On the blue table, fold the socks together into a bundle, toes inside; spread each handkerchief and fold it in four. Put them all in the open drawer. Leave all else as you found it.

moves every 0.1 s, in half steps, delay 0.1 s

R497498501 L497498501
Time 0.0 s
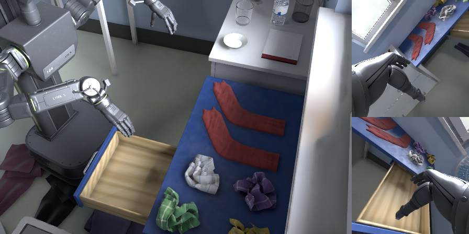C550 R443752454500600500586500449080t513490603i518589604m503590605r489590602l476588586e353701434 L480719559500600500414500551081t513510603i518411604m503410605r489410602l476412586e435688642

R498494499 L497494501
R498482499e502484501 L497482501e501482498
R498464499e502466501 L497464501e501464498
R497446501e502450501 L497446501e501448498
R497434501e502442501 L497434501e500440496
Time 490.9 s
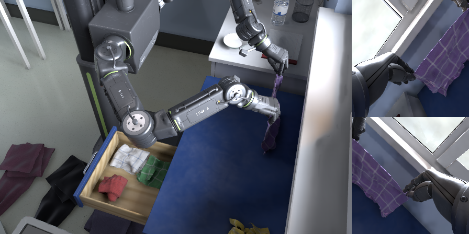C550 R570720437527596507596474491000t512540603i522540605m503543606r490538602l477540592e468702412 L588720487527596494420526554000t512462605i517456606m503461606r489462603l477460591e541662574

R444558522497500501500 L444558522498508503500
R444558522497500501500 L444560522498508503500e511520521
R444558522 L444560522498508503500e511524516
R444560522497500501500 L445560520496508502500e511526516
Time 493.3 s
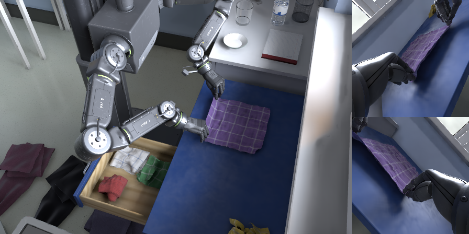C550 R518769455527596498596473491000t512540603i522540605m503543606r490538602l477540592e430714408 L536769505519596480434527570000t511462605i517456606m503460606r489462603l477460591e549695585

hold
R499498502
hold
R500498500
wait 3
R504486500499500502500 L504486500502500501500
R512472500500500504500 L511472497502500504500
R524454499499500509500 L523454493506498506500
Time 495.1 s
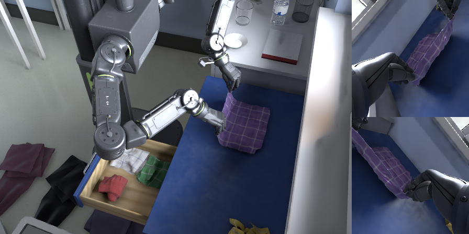C550 R533753450508600499599491489000t512540603i522540605m503543606r490538602l477540592e445710407 L551753501506600495427508568000t512462605i517456606m503460606r489462603l477460591e546673583

R572484479503504525500 L572484474516486519500e492478453
R572498479504506524500e582494523 L574498475515486518500e496496449
R570510477502506523500e580484523 L572510474515486518500
R570520477501506522500e576484526 L571520476513486517500
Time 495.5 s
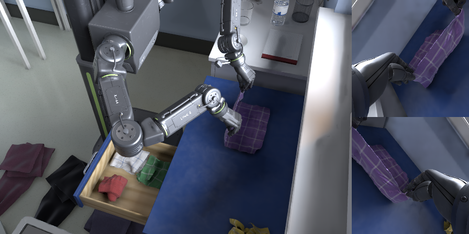C550 R544750447494600501599506487000t512540603i522540605m503543606r490538602l477540592e459710410 L562750496495600504422493562000t512461605i517455606m503460606r489462603l477460591e544669576

R570524477501504522500e580478530 L569526476512486519500
R567532478502504523500e581480536 L566532477512486519500e510570452
R563538478503506525500e584480542 L565538479512486519500e510584450
R559544480504506528500e586482551 L561546481513488517500
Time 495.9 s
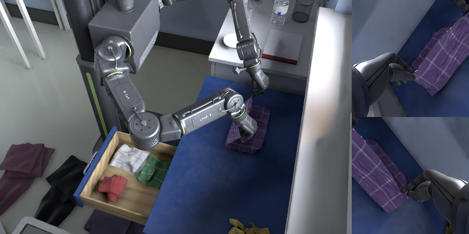C550 R555754443480598503597520484000t512540603i522540605m503543606r490538602l477540592e472707415 L574754492483598511419480555000t512461605i517455606m503460606r489462603l477460591e545676568

R555550482504506531500e587490561 L557552484511488516500
R553554483504506531500e591502573 L552558485509490515500
R548554483504504528500e591514582 L547558484509490515500
R539550486502502523500 L538552488507490511500
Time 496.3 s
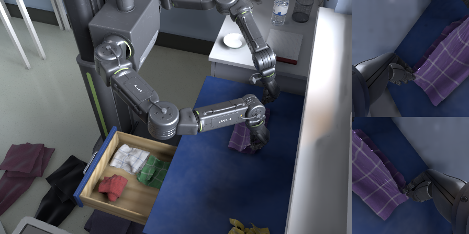C550 R565762439463593507591537482000t512540603i522540605m503543606r490538602l477540592e486704424 L583762489472595516418468548000t512461605i517455606m503460606r489462603l477460591e545689558

R526540492502500515500 L525540494505492508500
R511524497501500510500 L513526498
R503510499 L503512502502498501500
hold
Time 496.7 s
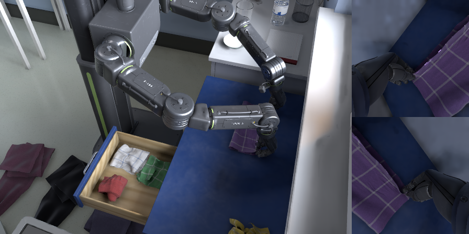C550 R570769437453588509586548482000t512540603i522540605m503543606r490538602l477540592e496707434 L589769487465592518418461543000t512461605i517455606m503460606r489462603l477460591e541700549

R499500502
hold
hold
R499502502497500489500t503516493i494491496m501492496 L499500502495500492500t503478490i499516493m501506496r500499500l500499501
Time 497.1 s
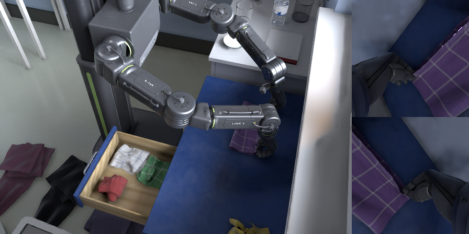C550 R570770437452587509586549482000t512540603i522540605m503543606r490538602l477540592e497707435 L589770487465592518418461542000t512461605i517455606m503460606r489462603l477460591e540701547

R500504500496500479500t502505497i495499499m501500498r499507501l499506501 L502502501491500485500t502490496i500507497m500499498r499493501l499493501
R500504500495500471500t501488501i497510501m501511499r499515501l498515501 L502502501489500479500t501509499i500493499m500487500r499484501l499485501
R502504501494500468500t502478502i500517501m501515500r500521500l500520500 L502502501489500477500t500520500i500487499m500484500r499482501l500480500
R502502501494500468500t503476502i499520500m500512499r500516499 L502502501489500477500t501523500i499484499m501481501r501488499l501485500
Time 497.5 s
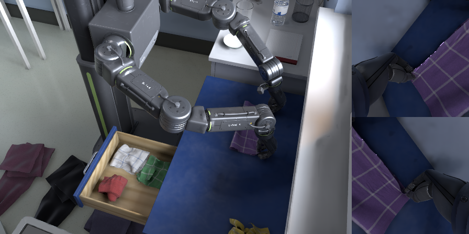C550 R571770437462592507590538481000t511537603i518546606m503549606r489548603l475549593e493708431 L590771487473595514415469544000t512463604i518452606m503453605r488452603l475451593e542699551

R503502499494500468500i499513499m500509500r501509499l501507499 L502502501486500477500i500488500m501488500r501492499l501493499e513496532
R503502499494500468500t500494500i499505499l501504499 L502502501486500477500t500507500i500496500m500495500r501495499l501496499
R503502502494500468500t500499500m500502500r500501500 L503502499486500477500t500501500m500500499e510510530
R503502502495500466500i500499500 L503500499487500475500e509516531
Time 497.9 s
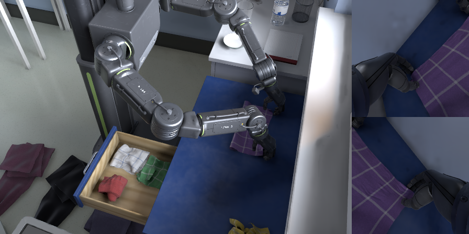C550 R572771437480598503596521480031t513517604i518561605m503560605r490560602l476561592e486709425 L591771486486599507412484545031t513483604i518439605m503439606r489441602l477439592e544696557

R503500502495500466500t500501500 L501502498487500475500
R502500501494500468500e472508480 L503500499487500475500
R502500501495498471500 L503500499488500478500
R504500500496498479500 L506500499491500485500e503518511
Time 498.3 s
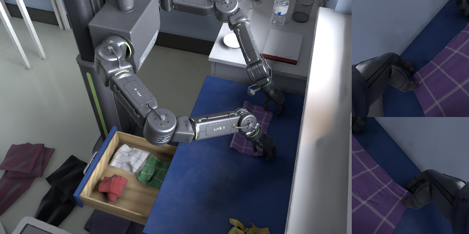C550 R574772436498600500598502480029t513518604i518560605m503561605r489560602l477562592e481711421 L592772485500600500411500546029t513482605i518440605m503440605r489440602l477438592e546698561

R508500498 L508500498
R513498498 L511500497
R514498497499500497500 L514498499
R513498498 L511498497
